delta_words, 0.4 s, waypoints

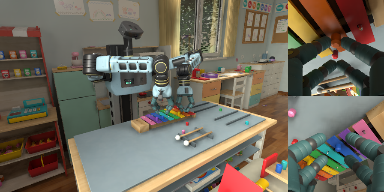R 79 264 693, 5 97 25, -98 0 19, 25, tips 18 -21 131, 19 20 131, -19 20 131, -19 -20 131. L 217 318 810, -1 97 -25, 100 1 1, 10, tips 18 13 131, 19 -13 131, -19 -6 128, -19 8 129. Base. Camera 390, -1 27 96, 100 4 0

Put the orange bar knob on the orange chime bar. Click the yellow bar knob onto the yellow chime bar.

R right 0 open 1t500500500i500500500m500500501r500500500 L down 3 near 1 tipaway 0 close 10t500495498i500509497m500502499r500498499 B500500500
